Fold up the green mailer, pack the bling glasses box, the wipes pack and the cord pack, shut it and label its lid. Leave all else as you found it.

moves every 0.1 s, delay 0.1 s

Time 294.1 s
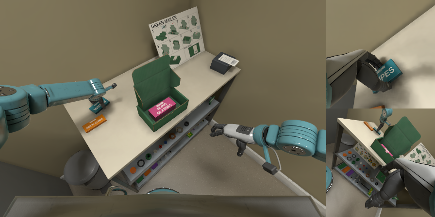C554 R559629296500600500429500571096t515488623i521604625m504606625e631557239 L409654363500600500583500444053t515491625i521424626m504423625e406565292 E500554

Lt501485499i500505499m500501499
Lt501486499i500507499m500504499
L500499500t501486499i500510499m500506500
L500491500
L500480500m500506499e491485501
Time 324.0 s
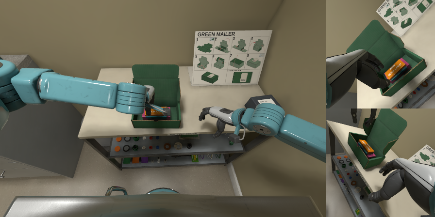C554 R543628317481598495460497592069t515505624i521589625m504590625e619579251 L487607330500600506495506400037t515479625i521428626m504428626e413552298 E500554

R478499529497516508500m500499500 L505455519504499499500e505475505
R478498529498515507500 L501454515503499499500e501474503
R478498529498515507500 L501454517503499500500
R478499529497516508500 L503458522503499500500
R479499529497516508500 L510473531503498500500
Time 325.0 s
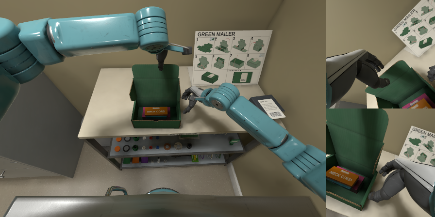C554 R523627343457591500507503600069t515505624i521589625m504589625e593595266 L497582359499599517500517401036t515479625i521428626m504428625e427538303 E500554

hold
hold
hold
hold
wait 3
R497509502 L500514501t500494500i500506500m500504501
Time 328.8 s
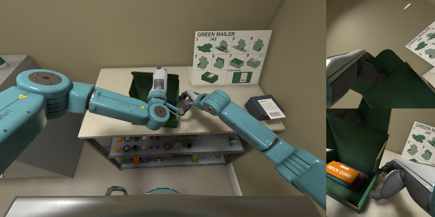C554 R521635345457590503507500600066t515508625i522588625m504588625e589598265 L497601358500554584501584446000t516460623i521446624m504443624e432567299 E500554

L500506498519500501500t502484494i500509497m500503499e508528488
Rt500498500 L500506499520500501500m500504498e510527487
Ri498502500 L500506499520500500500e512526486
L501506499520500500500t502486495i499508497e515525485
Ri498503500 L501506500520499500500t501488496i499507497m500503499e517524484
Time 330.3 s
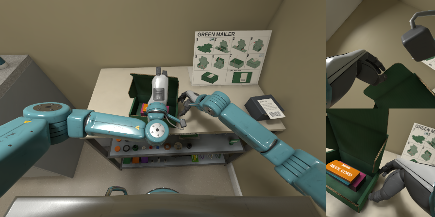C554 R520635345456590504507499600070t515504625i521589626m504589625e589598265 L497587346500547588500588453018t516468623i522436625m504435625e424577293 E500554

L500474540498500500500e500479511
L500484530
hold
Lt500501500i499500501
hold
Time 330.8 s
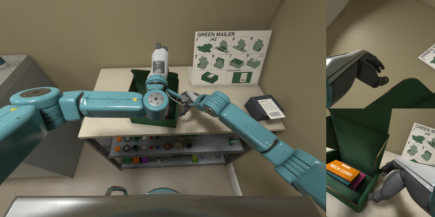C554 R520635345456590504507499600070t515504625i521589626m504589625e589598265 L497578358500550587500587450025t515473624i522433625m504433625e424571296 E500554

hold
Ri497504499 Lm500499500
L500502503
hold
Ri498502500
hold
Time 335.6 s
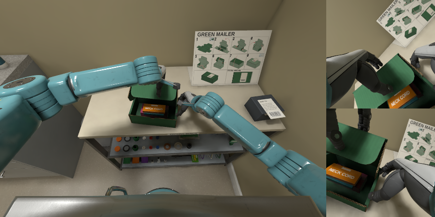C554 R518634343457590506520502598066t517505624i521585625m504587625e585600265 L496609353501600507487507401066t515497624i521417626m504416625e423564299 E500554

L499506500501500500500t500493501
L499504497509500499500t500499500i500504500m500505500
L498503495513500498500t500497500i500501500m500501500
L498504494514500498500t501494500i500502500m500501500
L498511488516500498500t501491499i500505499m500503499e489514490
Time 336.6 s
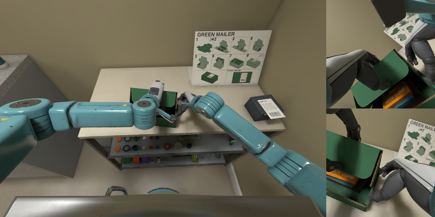C554 R518634343457590506520502598066t517505624i521585625m504587625e585600265 L494618343506586550489551415043t515482624i521425625m504425625e416579290 E500554

L499513491512500498500m500505500
Lt500491499i500508499m500505500
Lt500491499i500508499m500505500
L500502500t500491499i500508499m500505499
Lt501490499i500508499m500505499
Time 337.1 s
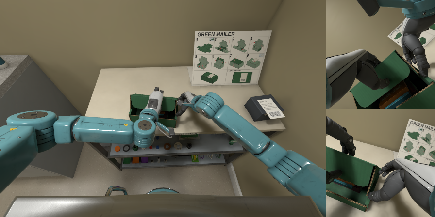C554 R518634343457590506520502598065t517505624i521585625m504587625e585600265 L494621341507580559490560420035t515478623i521429625m504429625e416582287 E500554

Lt500493499i500506499
Lt500497500i500504500m500503500
Lt500499500i500502500m500502500
L500503500t500500501i500501500m500501500
L499509496501501499500t500499500
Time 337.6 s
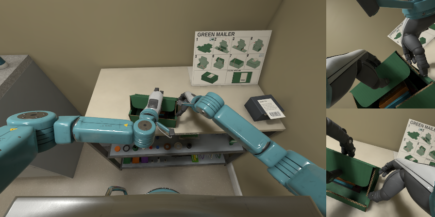C554 R518634343457590506520502598066t517505624i521585625m504587625e585600265 L494621341507580559490560420034t515478624i521430625m504430625e416583287 E500554

L498515492502501499500i500500499m500500499
L497519491501500500500t500499500i500499500m500499500e500507494
L498519492498500500500t500497499i500501500m500501500
L498515494491500501500t500498500i500500501m500500501
L498511495485500502500t500496500i500502500m500501500
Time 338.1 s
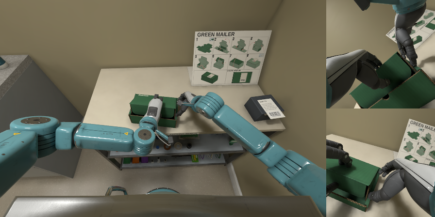C554 R518634343457590506520502598065t517506624i521585625m504587625e585600265 L493628336507582556489557418038t515480624i521428625m504428625e416585284 E500554

L499508496482500502500t500498500i500501500
L499507497481500502500t501500500i500500499m500500499e499490508
L499506496480500502500t500503500i500499500
L499506496480500502500t500501500i500500499m500502500
L500512497483500502500t500501500i500499500m500501500
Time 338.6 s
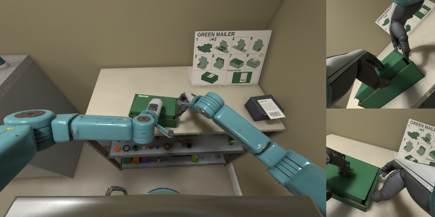C554 R518634343457590506520502598066t517505624i521585625m504587625e585600265 L493632333503597526488526404040t516481625i521427625m504425625e415581288 E500554

L500516499487500501500t500502500
L500512501492500500500i500498500m500500499
R499511498 L498503500i500499500
R506497496 L489487496
R516481494 L479470492e477483502
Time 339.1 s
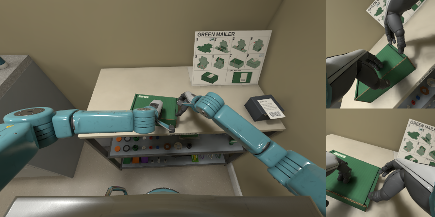C554 R519634342458591505520503598065t516506624i522587625m504587625e586600264 L491634330502599513487513402042t515482624i521425625m504425624e414580287 E500554

R527470491t499500500i499501500m500501500 L475459490
R534473488 L476461489500500501500m500500501
R524486491 L485475493t500499500i500499500
R509496497
hold
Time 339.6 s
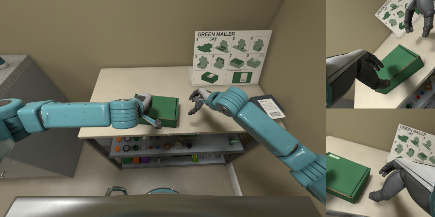C554 R530624338458591506520503598066t515507624i521587625m504588625e597596260 L482619326502599514487514402042t515482624i521425625m504425625e404572287 E500554

hold
hold
L500500500
L500499499
hold
L500499499
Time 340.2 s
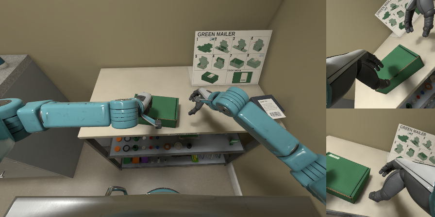C554 R530624338458591506520503598066t515507624i521587625m504588625e597596260 L482618326502599513487514402042t515482624i521425625m504425625e405572287 E500554

hold
hold
hold
R522501496t500506500i500495500m500495500
R545503492t500512500i500489500m500489500e536482479
R556504490t500513500i500488500m500488500e543475473
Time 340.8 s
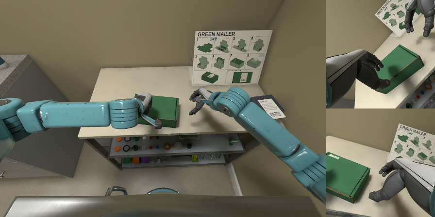C554 R536624337458591506520503598061t515509624i521585625m504585625e604593256 L482618326502599513487514402042t515482625i521425625m504425625e405572287 E500554

R554503489501500500500t500501500i500499500m500499500e539474472
R550503490505500498500t500508499i500495499m500498499 L499501500
R546503490510501496500t500499500i500497500m500498500
R542502490514501494500t500503500i500495500m500495500
R539502490517501493500t500501501m500496501
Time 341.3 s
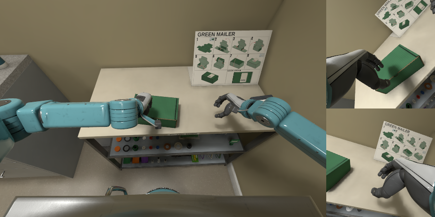C554 R563626332462591515520492598041t515519624i521574625m504576625e621580239 L482619326502599513487514402042t515482625i521425625m504425625e404572287 E500554

R536503490518501493500t500509499i500495499m500498499
R536504490518501493500t501521495i500487497m500494498
R537504490518501492500t500502500i500499500m500499500
R537504489518501492500t500493501i500504501
R537504489518501492500
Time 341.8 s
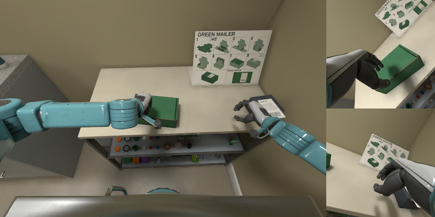C554 R583627328474585545518459589024t516530623i521567624m504571624e621581218 L482619326502599513487514402042t515482625i521425625m504425625e404572287 E500554

R537505490518501492500
R538505490518502493500
R538505490518502493500
R537505490518501492500
R536505491518501492500
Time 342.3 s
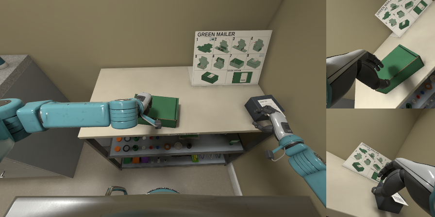C554 R604628324486569571512430570036t515521624i521572625m504572625e600597204 L482619326502599513487514402042t515482625i521425625m504425625e404572287 E500554

R536505491518501493500
R537505492518501493500
R537506492519501493500
R536508494518501493500
R533514499512501495500
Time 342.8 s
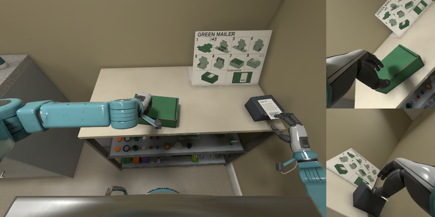C554 R624630320495543590502410543036t515521624i521572625m504572625e591606216 L482619326502599513487514402042t515482625i521425625m504425625e404572287 E500554

R531520504506500497500
R524518505503500499500
R513510503
hold
hold
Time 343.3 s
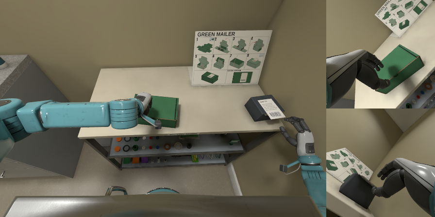C554 R635637321496534594499406534036t515521624i521572625m504572625e597604231 L482619326502599513487514402042t515482625i521425625m504425625e404572287 E500554

hold
hold
R497503514
R494506527
R495504528
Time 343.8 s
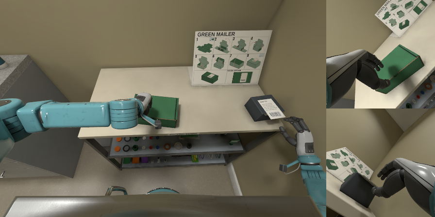C554 R634638325496534594499406534036t515521624i521572625m504572625e597603237 L482619326502599514487514402042t515482624i521425625m504425625e404572288 E500554

R497502519
R499500509
hold
R500500501
Rt500502500i500498500m500498500
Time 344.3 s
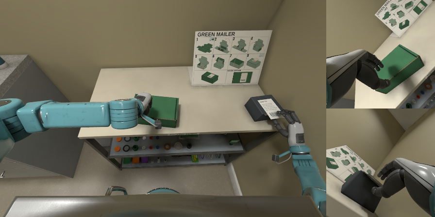C554 R633638332496534594499406534036t515521624i521572625m504572625e597602242 L482619326502599513487514402042t515482625i521425625m504425625e405572287 E500554

Rt500504500i500496500m500495500
hold
Rt500503500i500496500m500495500
Rt500503500i500496500m500495500
Ri500496500m500495500
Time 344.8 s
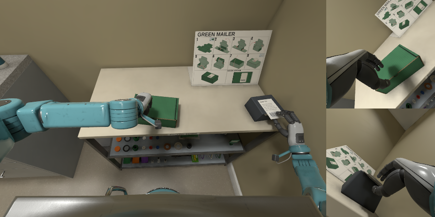C554 R633638332496534594499406534026t516525624i521567625m504566625e597602242 L482619326502599513487514402042t515482625i521425625m504425625e404572287 E500554

Rt499503500i500496500m500495500
Rt499503500i500496500m500495500
Rt500503500i500496500m500495500
Rt500503500i500496500m500495500
Rt500504500i500496500m500495500
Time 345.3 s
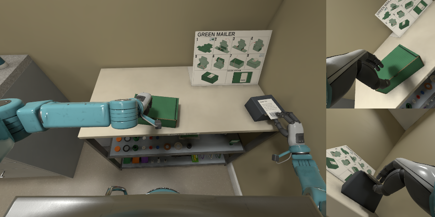C554 R633638332496534594499406534015t515529624i521561625m504559625e597602242 L482619326502599513487514402042t515482624i521425625m504425625e404572287 E500554

Ri500496500m500495500
Rt500504500i500496500m500495500
Rt500504500i500495500m500500499
Rt500504500i500495500m500501499
Rt500504500i500495500
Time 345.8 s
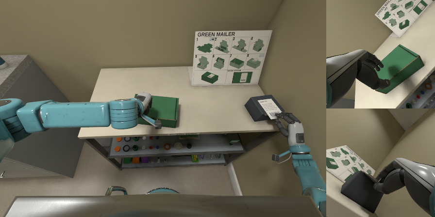C554 R633638332496534594499406534005t515535624i521555626m504555626e597602242 L482619326502599513487514402042t515482625i521425625m504425625e405572287 E500554

Rt500504500i500500499
Rt500504500
Rt500504500i500501499
Rt500504500
R500499499t500501500i500498500
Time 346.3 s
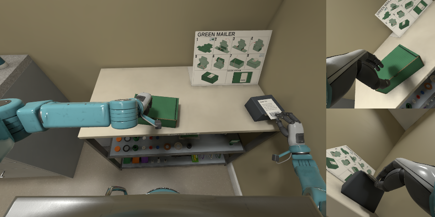C554 R633638332496534594499406534001t515540624i521556625m504556625e597602242 L482619326502599513487514402042t515482625i521425625m504425625e404572287 E500554

R501494496t501506497i500494498m500497499
R501487493t501512495i499490496m500495498
R502481490t501514494i499490496
R502477489m501496498e496505472
R501472491e497503473
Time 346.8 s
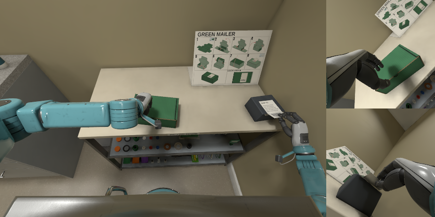C554 R634632329496535594499406535000t515543623i520553625m504555625e596604232 L482619326502599513487514402042t515482625i521425625m504425625e404572287 E500554

R500468493e499500472
R497466493t501511496e500499473
R493467494
R487468497
R484470499
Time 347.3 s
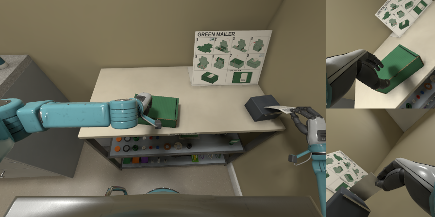C554 R632616325496535594499406535000t515543623i520553625m505554625e595604217 L482619326502599513487514402042t515482625i521425625m504425625e404572287 E500554

R489481499
R496493499
hold
R500500500
hold
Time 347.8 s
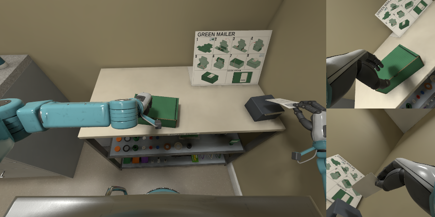C554 R628609325496534594499406534000t515543623i520553625m505554625e595603214 L482619326502599513487514402042t515482625i521425625m504425625e404572287 E500554

B500501499
B499508492
B498521478
R498499500 B497535463
B496546450
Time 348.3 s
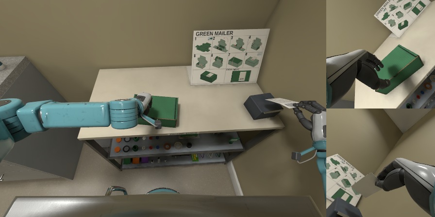C554 R628610325496534594499406534000t515543623i520553625m505554625e591603212 L482618326501599513487513402042t515482624i521425625m504425625e403572289 E500554

B496554442
B496559437
B496559437
B496554441
B497546450
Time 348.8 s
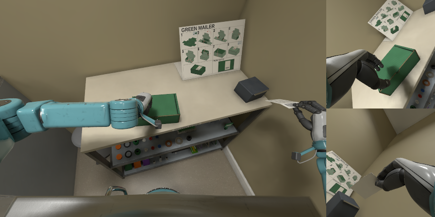C554 R628609325496534594499406534000t515543623i520553625m505554625e592603212 L482619326502599513487514402042t515482625i521425625m504425625e404572289 E500554

B498535462
B498522476
hold
hold
hold
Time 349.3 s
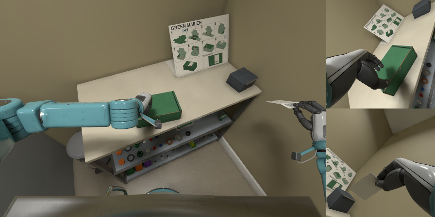C554 R628609325497534594499406534000t515543623i520553625m505554625e595603214 L482619326502599513487514402042t515482625i521425625m504425625e405572287 E500554

hold
hold
hold
hold
Rt502511496m500495498
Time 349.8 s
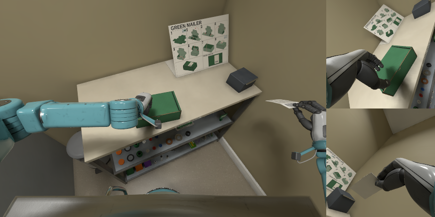C554 R628609325496534594499406534000t515543623i520553625m505554625e595603214 L482619326502599513487514402042t515482625i521425625m504425625e404572287 E500554

Re508494496
Re516489493
Re519486492
Re518486494
Re517486495
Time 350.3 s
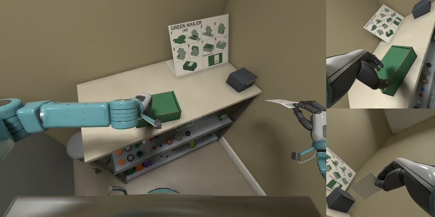C554 R628609325496534594499406534000t516543623i520553625m505554624e602598211 L482619326502599513487514402042t515482625i521425625m504425625e404572287 E500554

Re517486496
Re517485498
Re517484499
Re517484500
Re518483501
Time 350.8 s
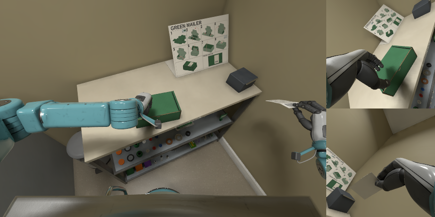C554 R628609325496534594499406534000t516543623i520553625m505554624e611590210 L482619326502599513487514402042t515482625i521425625m504425625e404572287 E500554

Re518482503
Re517481504
Re517481506
Re517480508
Re517479510
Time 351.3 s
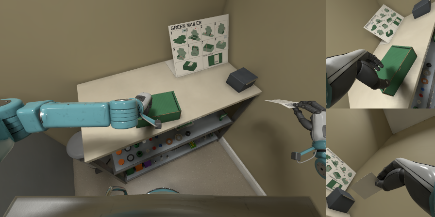C554 R628609325496534594499406534000t516543623i520553625m505554624e620580213 L482619326502599513487514402042t515482625i521425625m504425625e404572287 E500554

Re516479512
Re515479513
Re514479515
R499500501e512480517
Re510482517
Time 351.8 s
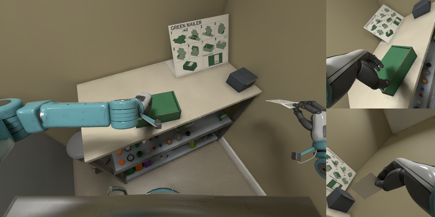C554 R628609325496534594499406534000t516543623i520553625m505554624e627569220 L482618326502599513487514402042t515482625i521425625m504425625e404572287 E500554

Re509482517
Re508483518
R494499502 L495500502500503500500t500497500i500503500m501502500
R477500505500499500500 L483499506499510501500t500493499
R461501508 L472498509498517501500t500499500i500500501
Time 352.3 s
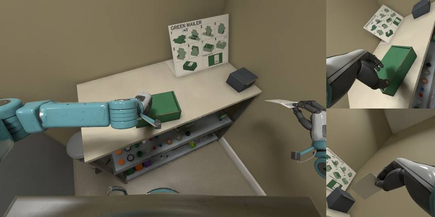C554 R626609325496534594499406534000t516543623i520553625m505554624e630564226 L480619327502599513484513402040t516480625i521426625m504426625e400570286 E500554

R454500510500499499500 L467498510498519501500t500496499i500502500m500502499
R454500511 L468498510498519501500t500501500i500501500m500501500
R455501510500498499500 L469499510498520502500
R455501510e490520503 L468498511498520502500e475473485
R455500510500498499500 L468498511498519501500e480473487
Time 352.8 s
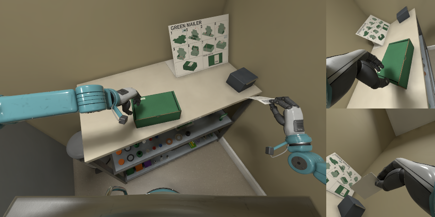C554 R603610331495534594497406534000t516543623i520553625m505554624e626574226 L464618332502600509451509413035t516478624i521428625m504428625e383558277 E500554

R455500510 L471499514498519501500
R456501510500498500500 L479502519498520501500
R456501510500498500500 L491503524499520501500
R455501510500498499500 L507505525499519502500
R455501510 L518507524498519502500
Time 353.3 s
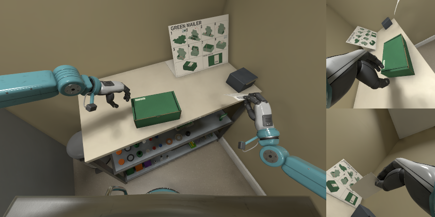C554 R579610336493534594495406534000t516543623i520553625m505554624e616588228 L454619341503600505424505435036t515478624i521428625m504428625e384550280 E500554

R456500510500498499500 L523508523498520502500
R456501510e476523512 L525508523498520502500
R455501510 L525507522499520502500
R455501510500498500500 L522506519499517501500
R456500510501498499500 L513504512500511500500
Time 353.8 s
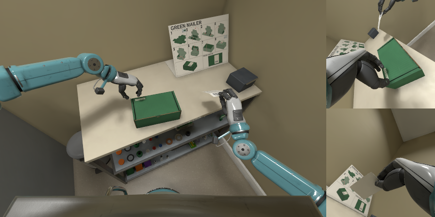C554 R555610342492534594494406534000t516543623i520553625m505553624e602601233 L466622353500600500406500466036t515478624i521428625m504428625e403556293 E500554

R456500510 L506502505500505500500
R455500509500499499500
R455502509e468513515
R455502509500499500500
R455504506
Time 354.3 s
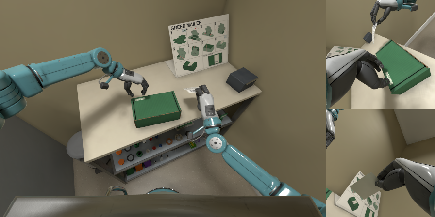C554 R531611347491534594492406533000t516543623i520553625m505553624e584609241 L468623355500600500404500473036t515478624i521428625m504428625e406557294 E500554

R455506502
R455508498
R456511495e470503510
R456512494e471502511
R456513494e468501509
